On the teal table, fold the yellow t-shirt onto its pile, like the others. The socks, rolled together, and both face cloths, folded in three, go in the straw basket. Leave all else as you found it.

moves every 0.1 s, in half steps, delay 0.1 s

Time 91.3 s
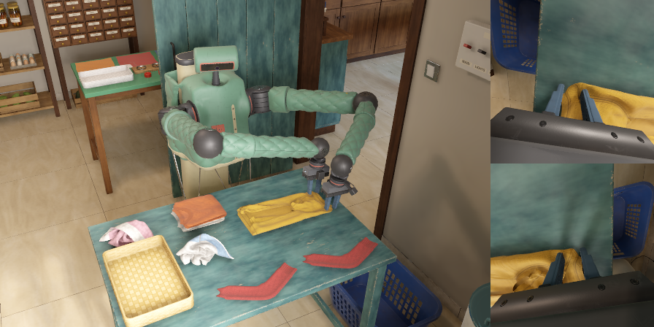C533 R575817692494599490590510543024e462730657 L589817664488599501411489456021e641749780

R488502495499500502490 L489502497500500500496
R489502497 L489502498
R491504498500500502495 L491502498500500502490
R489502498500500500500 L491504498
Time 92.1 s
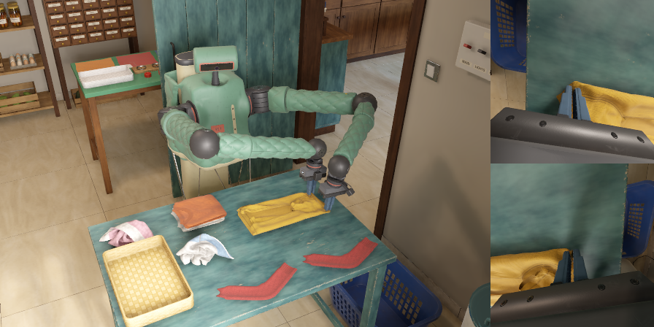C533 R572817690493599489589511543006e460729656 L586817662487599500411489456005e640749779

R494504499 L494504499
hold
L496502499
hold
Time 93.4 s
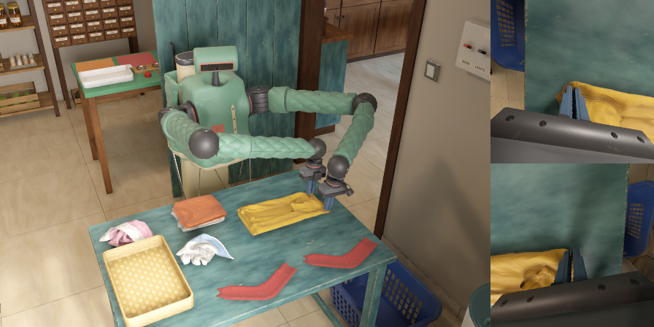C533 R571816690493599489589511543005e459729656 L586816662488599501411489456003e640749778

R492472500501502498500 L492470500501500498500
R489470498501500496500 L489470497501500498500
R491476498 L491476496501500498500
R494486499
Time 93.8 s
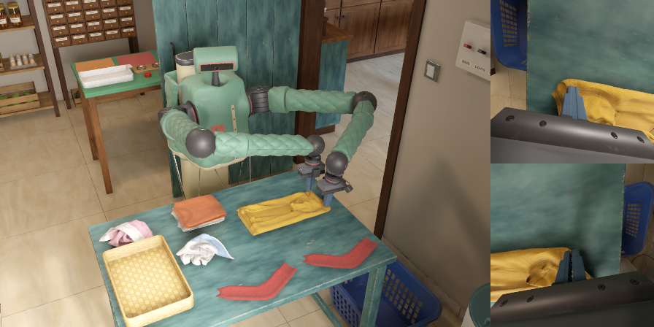C533 R570811690495599490590508543003e456727655 L585811661489599502411491456000e639746777

hold
hold
hold
L499496502500500500512
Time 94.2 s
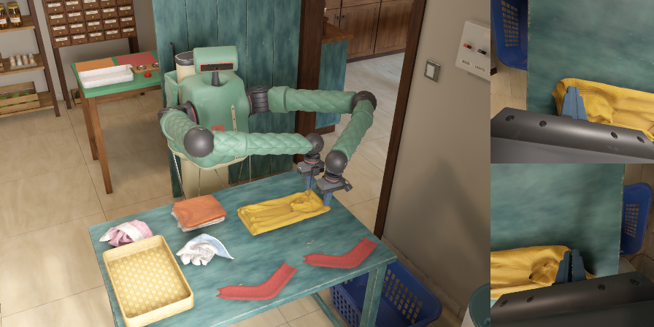C533 R570810690496599490590508544003e455726655 L584810661490599502411492456000e639746776

L501496504498500500532
L506496507497500503500
L509496510497500505540
L511496510495500505519
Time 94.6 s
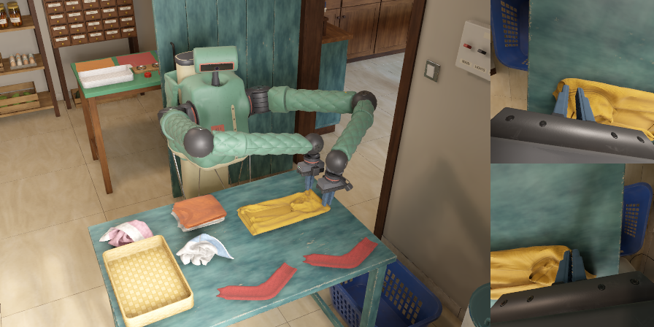C533 R569810690496599490590508544003e455726655 L585810661489599501411491456025e639746778

L508500508495500505505
L504508507495500505500
L501514506495500503500
L499514504
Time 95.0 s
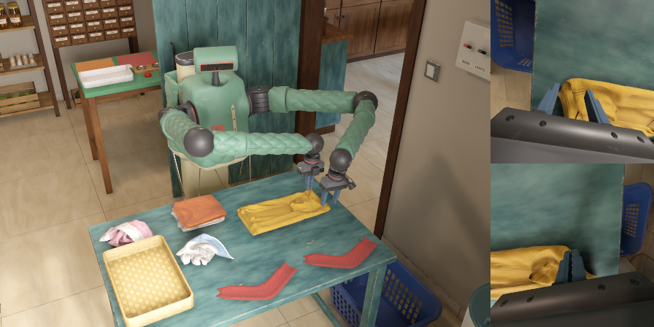C533 R569810690496599490590508544003e455726655 L587810663485599498411485456049e642749782

L499514502
L498512500
L498510500
L496506501
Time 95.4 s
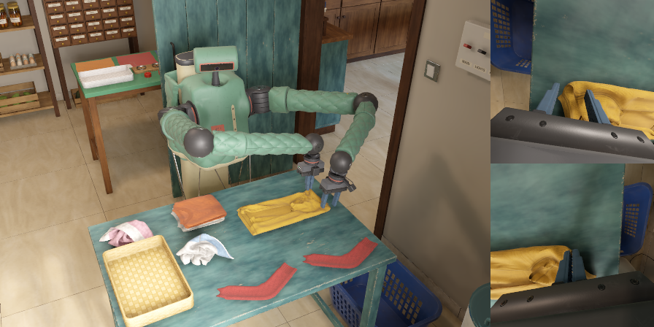C533 R569810690496599490590508544003e455726655 L587814664484599497411484456049e642751783

L497504503
hold
hold
hold
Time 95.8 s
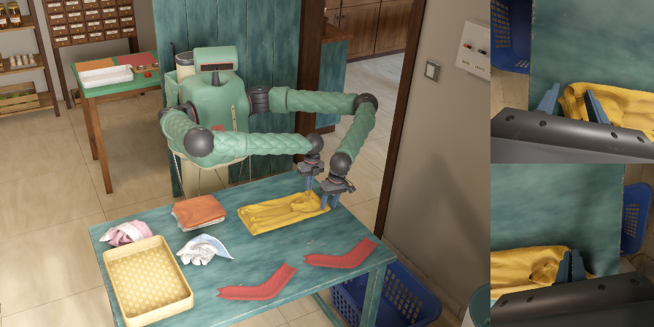C533 R569810690496599490590508544003e455726655 L587816664484599497411484456049e643752783

L498498500
L498500500
L496504501
L496504499
L496504499
L496506501
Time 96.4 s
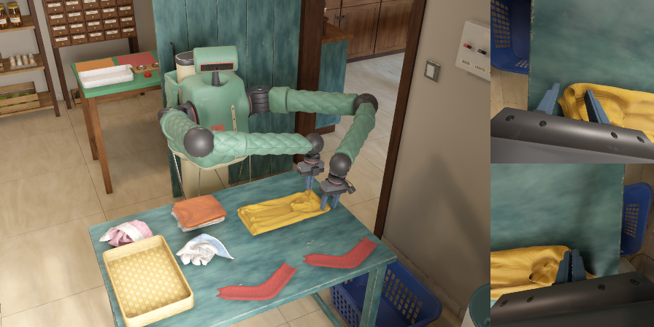C533 R569810690496599490590508544003e455726655 L587816664484599497411485456049e643752783

hold
L496504501
L496504499500500502497
L494504499
L493504498500500502493
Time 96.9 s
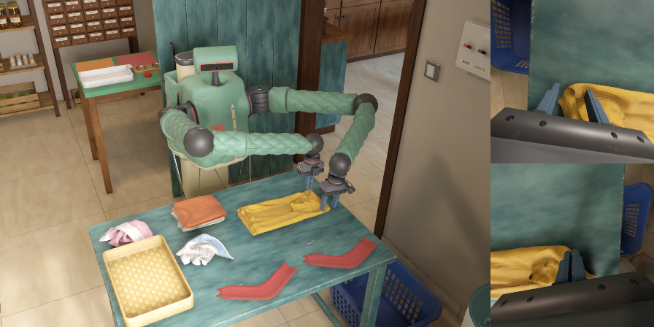C533 R569810690496599490590508544003e455727655 L587816664485599497411485456049e642752783

L491504498
L491502498499502502495
L489502497499502502500
L491502498499500502494
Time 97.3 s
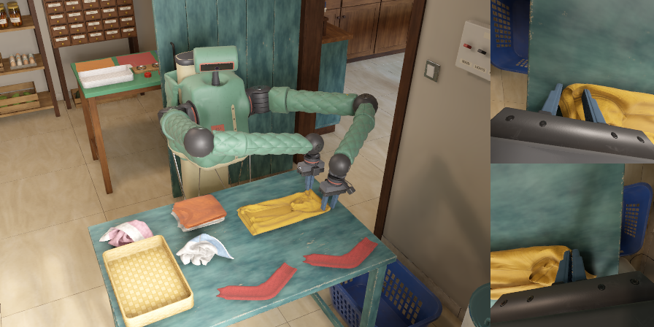C533 R570810690496599490590508544003e455727655 L587817663485599497411485456038e642752782

L489502498
L491502498499500502496
L489502498500502502500
L491502498500502502495
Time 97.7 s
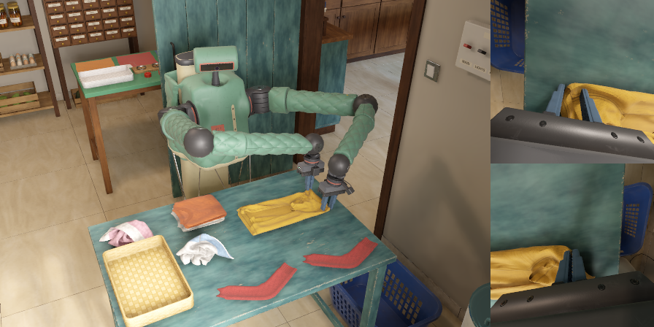C533 R569810690496599490590508544003e455727655 L586817663484599497412485456030e642752781

L491502498
L493502498498500500496
L491502498
L491502498500500500495
